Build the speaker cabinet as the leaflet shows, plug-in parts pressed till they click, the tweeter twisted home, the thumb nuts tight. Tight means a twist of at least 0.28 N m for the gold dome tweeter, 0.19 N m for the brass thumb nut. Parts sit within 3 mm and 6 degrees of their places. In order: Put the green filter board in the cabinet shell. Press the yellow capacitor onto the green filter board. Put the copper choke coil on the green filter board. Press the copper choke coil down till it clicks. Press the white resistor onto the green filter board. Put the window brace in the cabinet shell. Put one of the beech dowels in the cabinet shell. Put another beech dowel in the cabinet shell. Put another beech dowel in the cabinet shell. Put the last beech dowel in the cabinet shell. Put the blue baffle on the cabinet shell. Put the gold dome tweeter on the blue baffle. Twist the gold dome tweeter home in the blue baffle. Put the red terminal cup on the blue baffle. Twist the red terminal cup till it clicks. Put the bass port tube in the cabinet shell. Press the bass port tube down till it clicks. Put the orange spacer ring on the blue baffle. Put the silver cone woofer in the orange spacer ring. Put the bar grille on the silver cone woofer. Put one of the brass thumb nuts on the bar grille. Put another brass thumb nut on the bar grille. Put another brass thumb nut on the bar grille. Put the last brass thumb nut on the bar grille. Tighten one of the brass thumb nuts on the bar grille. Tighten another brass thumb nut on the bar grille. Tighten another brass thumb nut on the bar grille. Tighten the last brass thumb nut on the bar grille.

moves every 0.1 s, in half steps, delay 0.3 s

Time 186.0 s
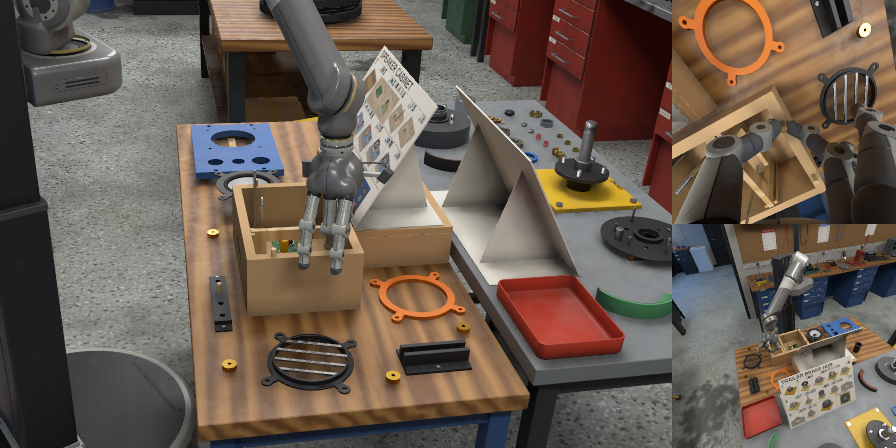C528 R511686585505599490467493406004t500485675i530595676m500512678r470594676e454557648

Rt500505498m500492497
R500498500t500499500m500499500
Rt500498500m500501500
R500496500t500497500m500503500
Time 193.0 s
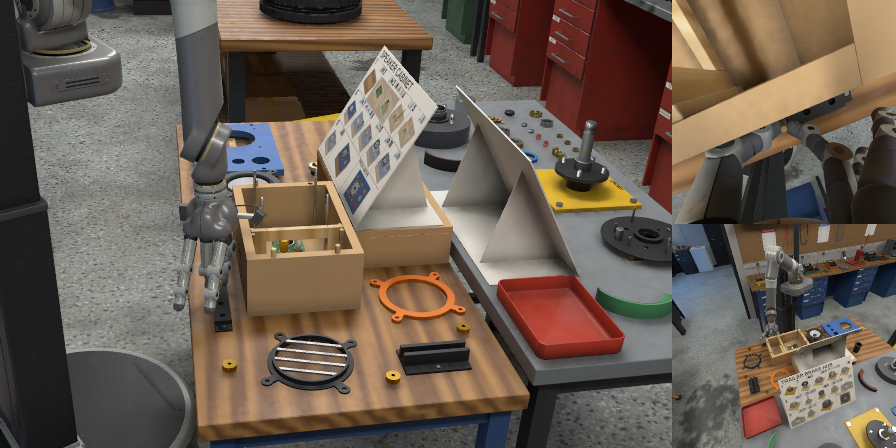C528 R455711589507599493475495403004t500485675i530615665m500512678r470614666e434547614

Ri500492505
Ri500492504
hold
Ri500495502r500501499
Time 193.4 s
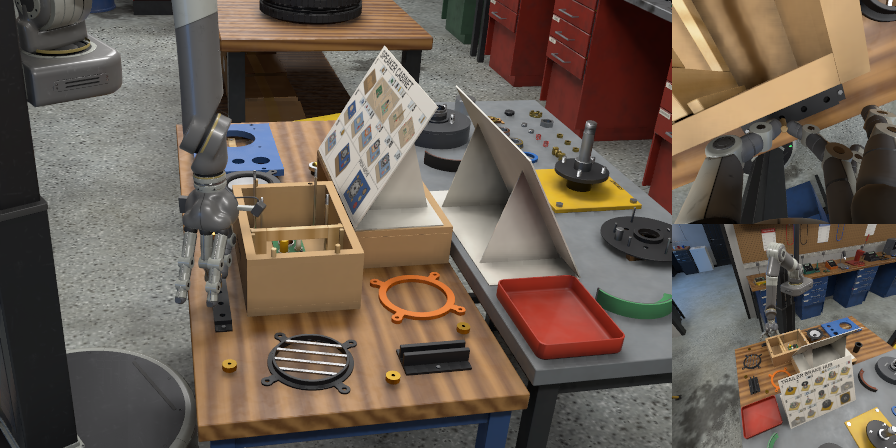C528 R455708589507599493475495403004t500485675i530607670m500513678r470608670e434544617

hold
hold
R499486502
R499466504500502500500
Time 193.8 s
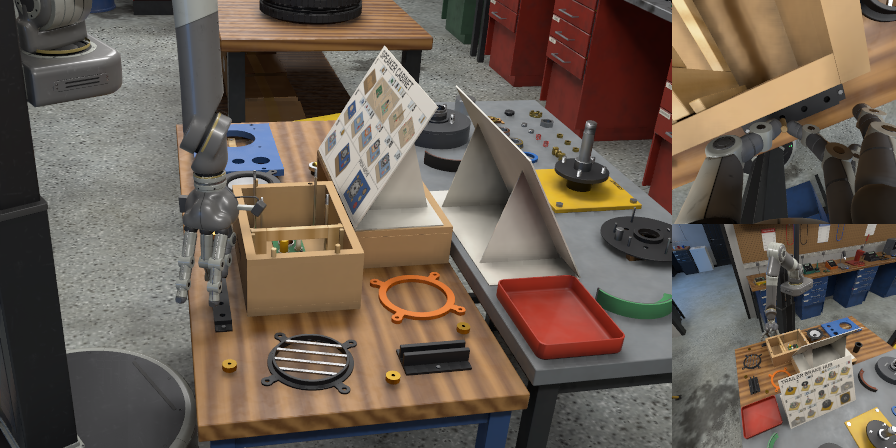C528 R455708589507599493475495403004t500485675i530597675m500513678r470606672e434544617

R502440512
R504420526500502500500
R510412545500504500500
R513418565498508501500e479440603
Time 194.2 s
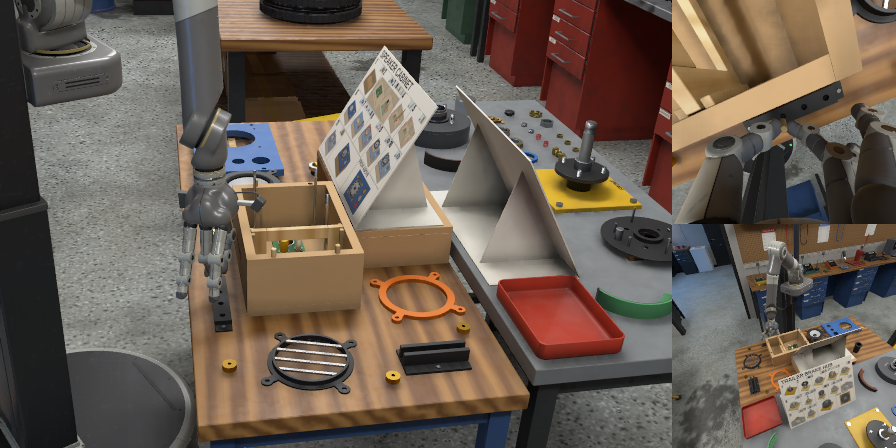C528 R455704589507599493474495404004t500485675i530596676m500513678r470603674e434541620

R519432584499510502500e475448597
R527444596499510502500e478458592
R536458604499512502500e483470589
R543470606498512501500e487482581
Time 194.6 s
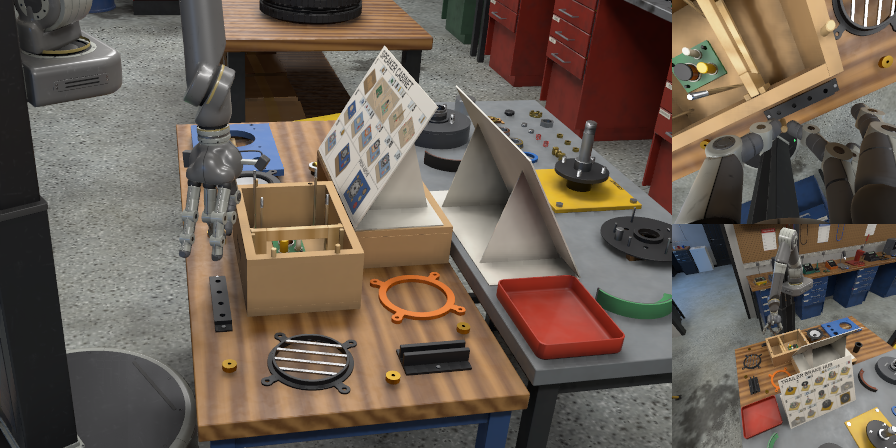C528 R456688597508599492472495404004t500485675i530596676m500513678r470603674e430527639

R548478603498512501500e492492576
R554480596500514500500e499502578
R564490593501514502500e510514583
R572498591498512501500e519526582
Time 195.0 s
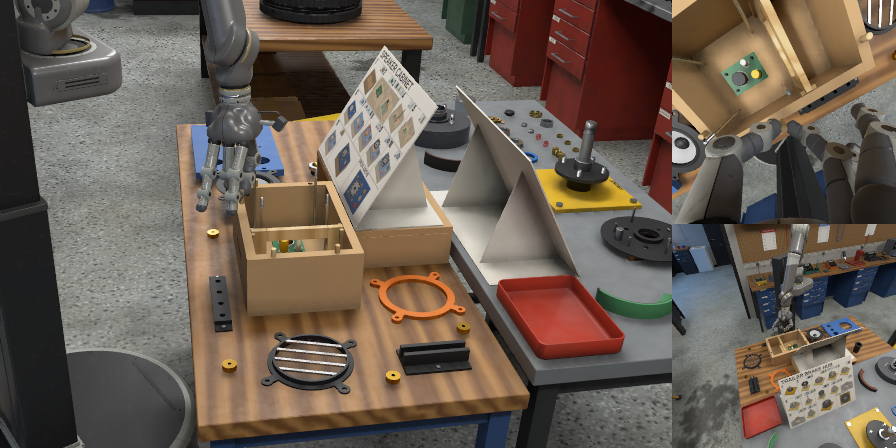C528 R464676621506599490463493408004t500485675i530596676m500513678r470603674e425520658

R574510586498512501500
R574520580500512500500
R567524563500510500500
R554526548500508500500
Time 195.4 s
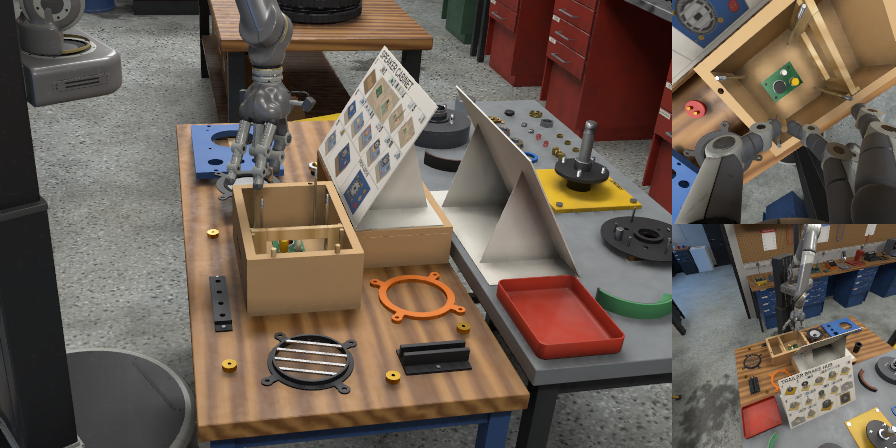C528 R478673642504599488453491412004t500485675i530596676m500513678r470603674e427522677

R536520531499504498500
R520512517499502498500
R511506507
R505502503
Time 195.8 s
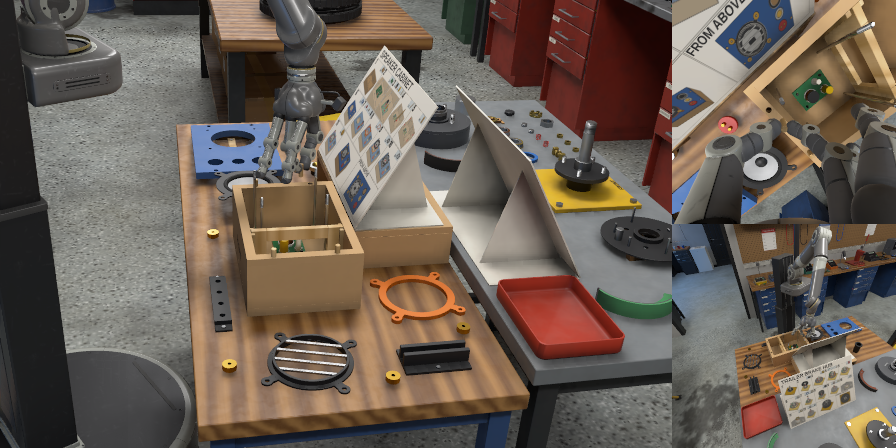C528 R492678657502599487446490416004t500485675i530596676m500513678r470603674e433532689

hold
R500500500
hold
hold
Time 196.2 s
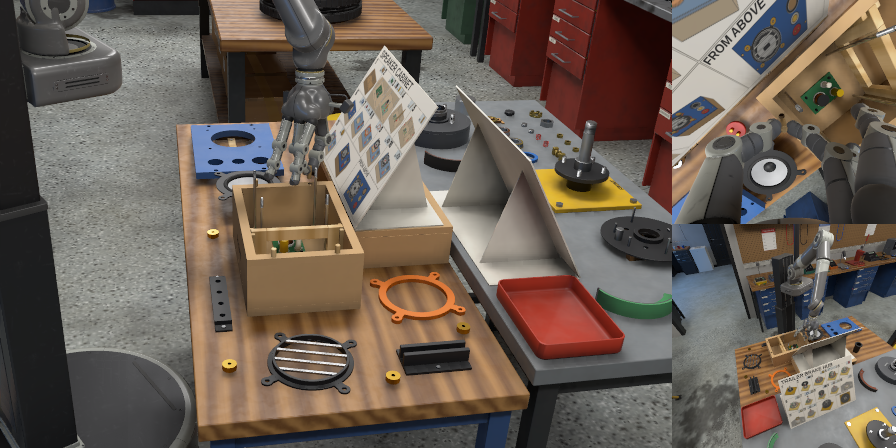C528 R495680659503599486445490417004t500485675i530596676m500513678r470603674e435535691

hold
R502500499500502500500
R504500499
R504500499
R504500499
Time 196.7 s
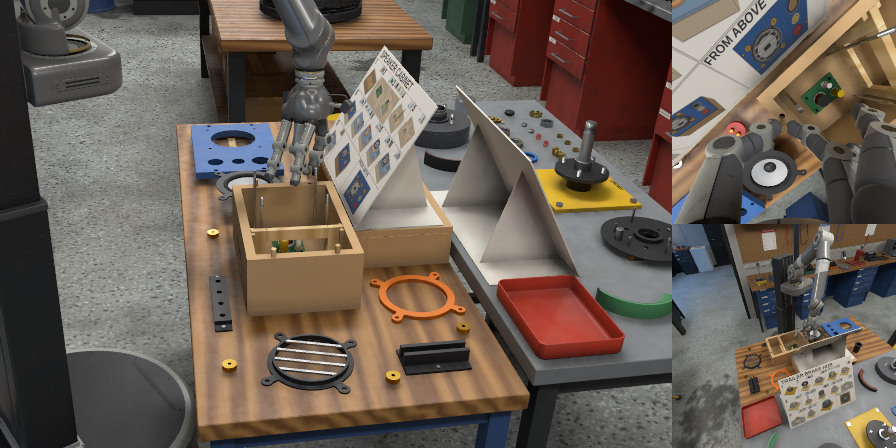C528 R496680659503599486445490417004t500485675i530596676m500513678r470603674e435535691

hold
hold
hold
hold
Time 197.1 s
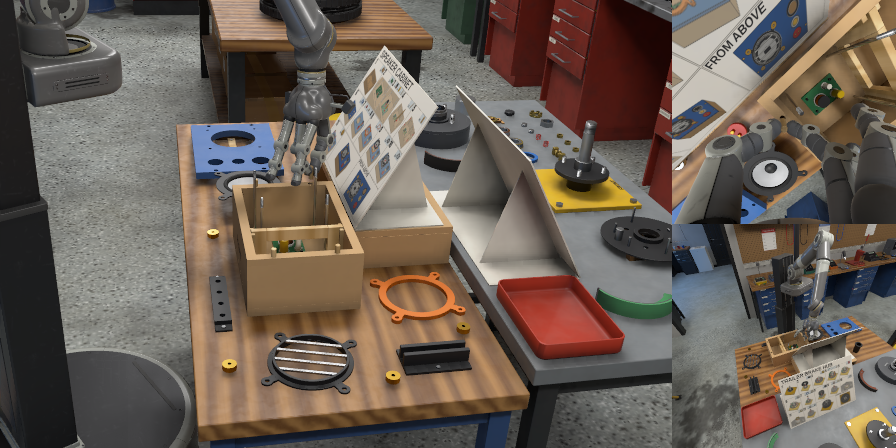C528 R496680659503599486445490417004t500485675i530596676m500513678r470603674e435536691

hold
R500508500498502501500
R498516501
R498516501
R500512500
R500508500
R500504500
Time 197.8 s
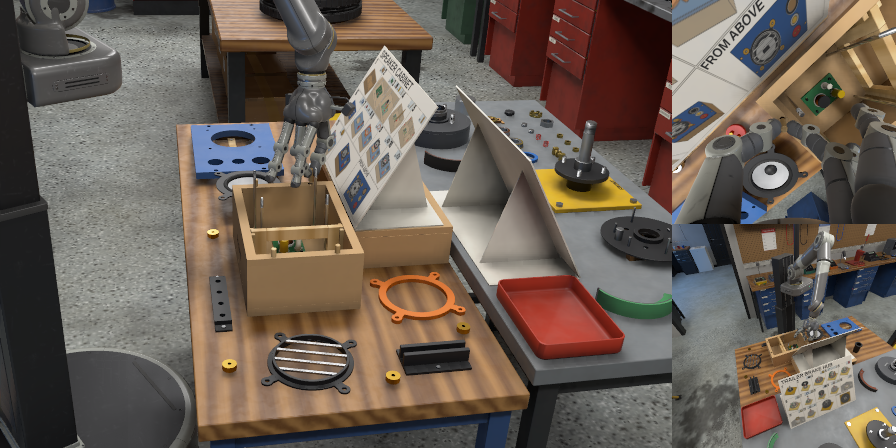C528 R496682659502599486444489418004t500485675i530596676m500513678r470603674e436537692

hold
hold
hold
hold
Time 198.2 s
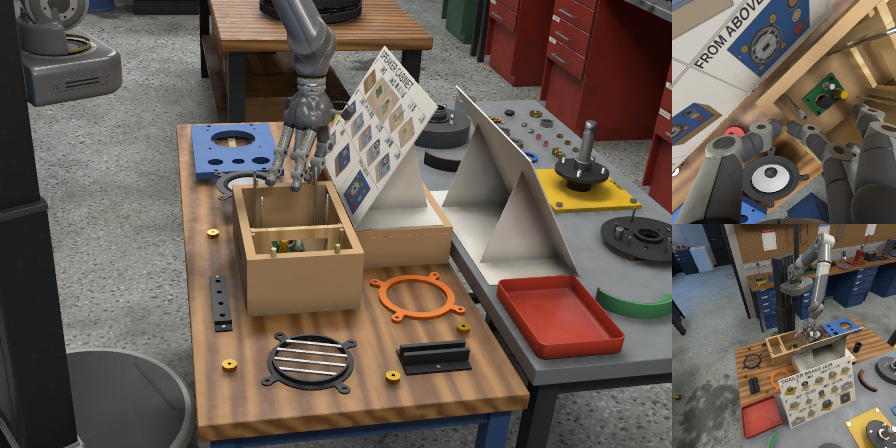C528 R496684659503599485444489418004t500485675i530596676m500513678r470603674e437538692

hold
R500506500
R500512500
R500510500
hold
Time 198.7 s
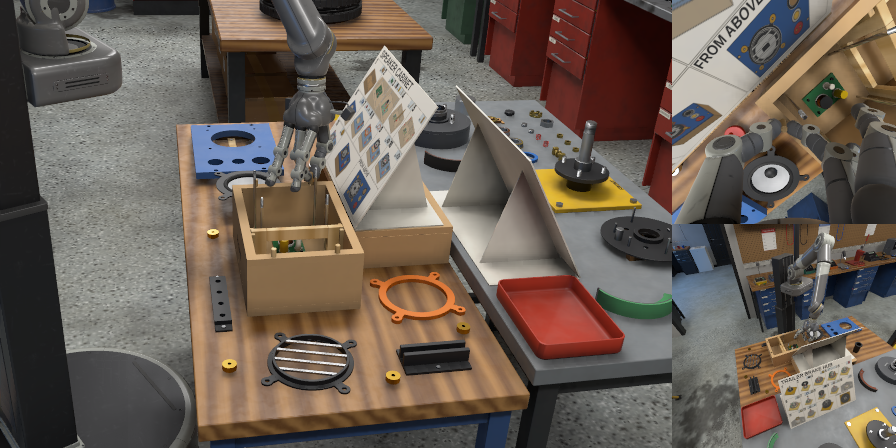C528 R496684659503599486444489418004t500485675i530596676m500513678r470603674e437538692

hold
Rt500505498m500491497r500503498
R500500500t500501500m500499500r500501500
Rt500498500m500501500
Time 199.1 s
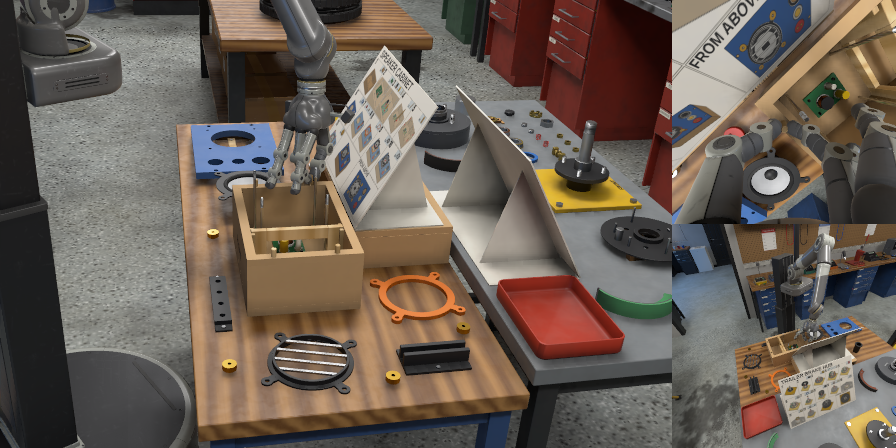C528 R496685659503599486444490418004t500485675i530596676m500513678r470603674e438539692

R500498500t500497500m500502500
R500486500t500495500m500503499
R500474500t500495500i500508496m500505499r500506496
R500474500i500518490r500514491
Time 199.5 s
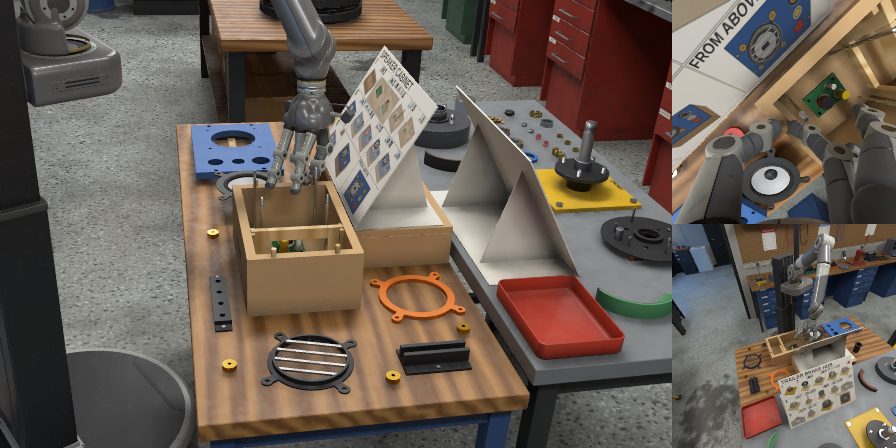C528 R496685659503599486444490418006t500485675i530596676m500514679r470602674e438539692

R500480500i500520488m500503500
R500488500i500518488m500501500r500512491
R500494500i500513490r500510491
Rr500508493
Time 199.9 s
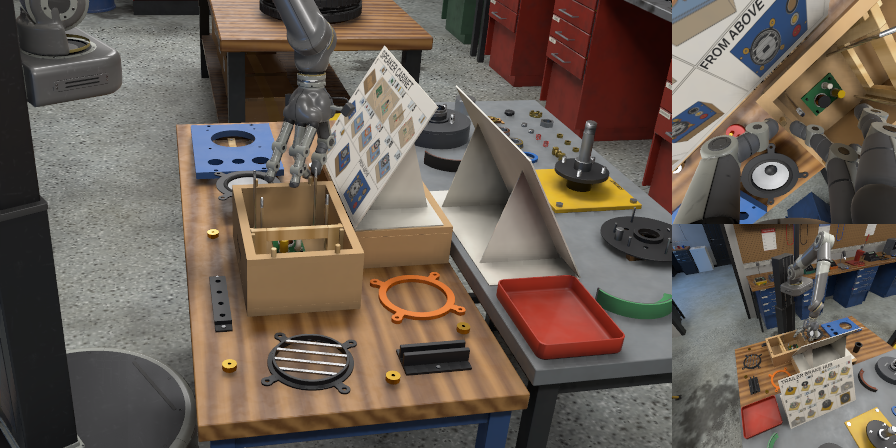C528 R496681659503599486444490418016t500480676i530603672m500519678r470608670e436537692

R500498500i500505496r500506495
hold
hold
hold
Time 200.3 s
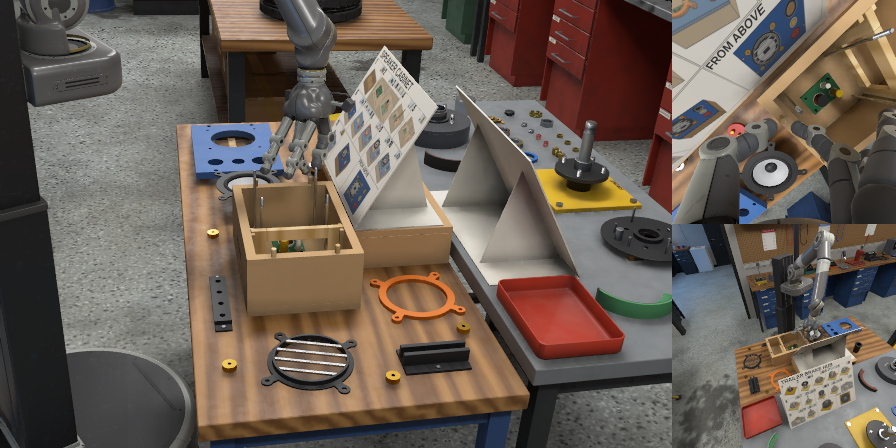C528 R496679659503599486444489418018t500479676i530622659m500520678r470621660e435536693

R500484500
R500468500
R500464500
R500470500
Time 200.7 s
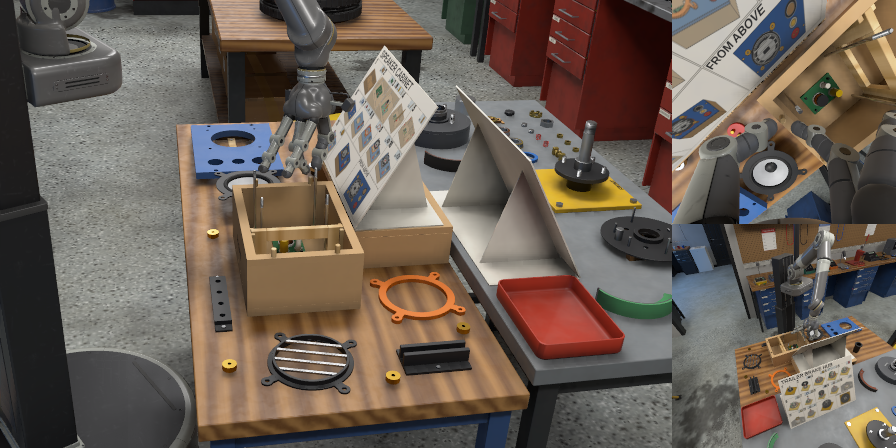C528 R496679659502599486444489418018t500479676i530624657m500520678r470625657e435535693

R500484500
hold
hold
hold
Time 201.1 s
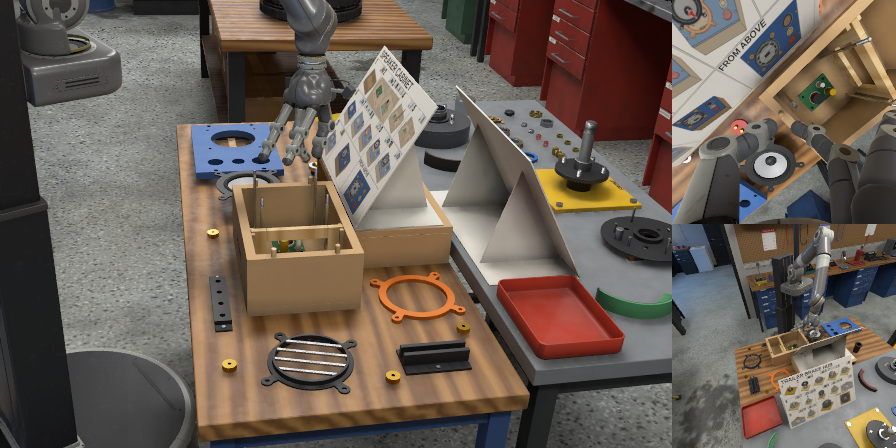C528 R496672659503599486444490418018t500479676i530624657m500520678r470625657e431532693

Rt500496502i500499501m500503502r500498501
Rt500479507i500491508m500520506r500491508
Rt500459508i500479515m500540506r500479515
Rt500442502i500475517m500557501r500471518
Rt500447495i500477513m500548496r500477514
Ri500483508m500535493r500489505
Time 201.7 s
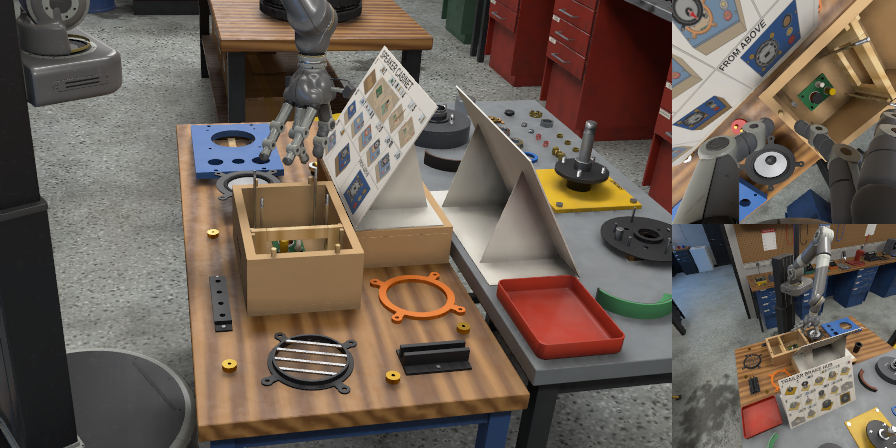C528 R496672659503599486444489418037t500469680i530620661m500530682r470620661e431531693

Rt500479493i500490504r500494502
Rr500496501
hold
R497500505500494500500t500506499i500491500m500492500r500490500
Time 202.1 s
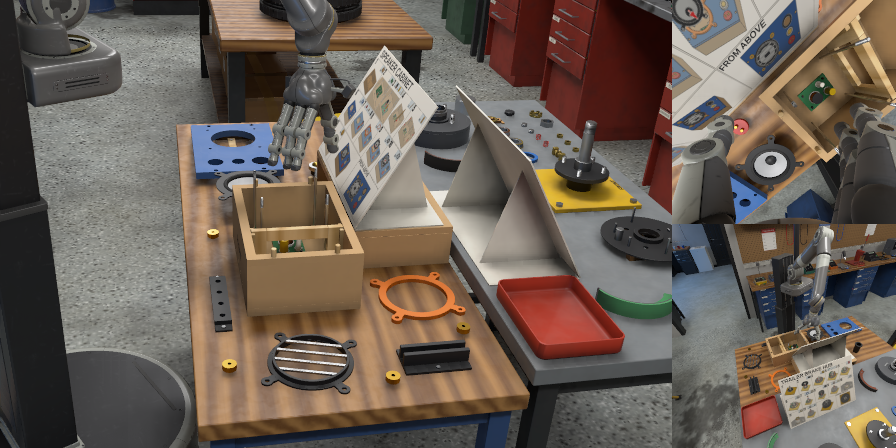C528 R496672659503599486444489418148t500414679i530593677m500586680r470594677e431531693

R491498513502482499500t500511500i500488500m500488500r500488500
R482498529502464499500t500511500i500489500m500489500r500489500e484476482
R473498548502440501500t500509499i500490499m500490499r500490499e475468478
R465500563502422501500t500507499i500489499m500489499r500489499e472468477
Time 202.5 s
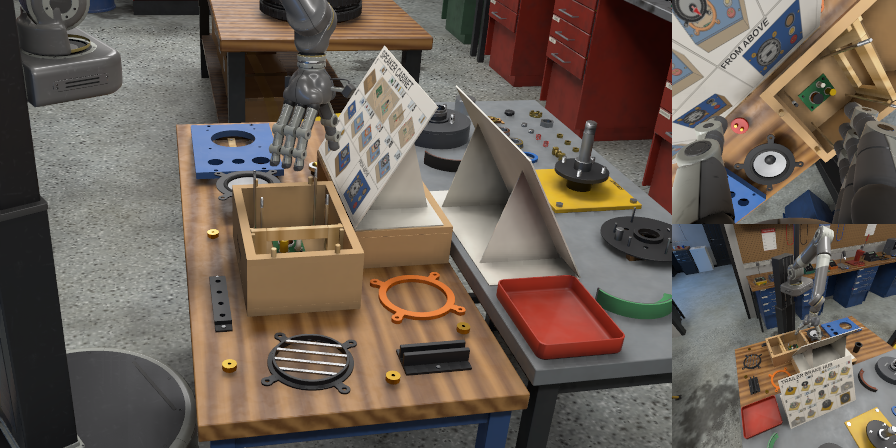C528 R496672660503599486447490416150t500412677i530585679m500585679r470585679e431531693

R459506571502414501500t500507500i500489500m500489500r500489500e475470474
R458512573502410501500t500506500i500488500m500488500r500488500e486478473
R459520573501408504500t500507499i500494500m500494500r500494500e494488475
R459526573501408504500t500508499i500495500m500495500r500495500
